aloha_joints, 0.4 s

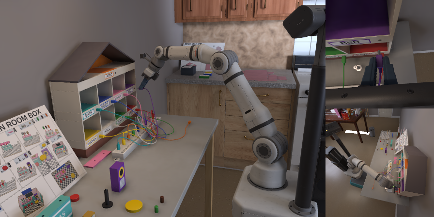R joints 19 30 63 17 56 -31, 758 -181 197, 56 7 -82, 11 -99 -1, 11. Torso joints 318. Base. Camera -14 1152 562, 42 -86 -31, -90 -43 -3
[0.332, 0.526, 1.105, 0.305, 0.978, -0.541, 0.10, 0.318, 0.000, 0.000, 0.000]

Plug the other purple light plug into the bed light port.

[0.329, 0.526, 1.107, 0.302, 0.972, -0.535, 0.00, 0.318, 0.000, 0.000, 0.000]
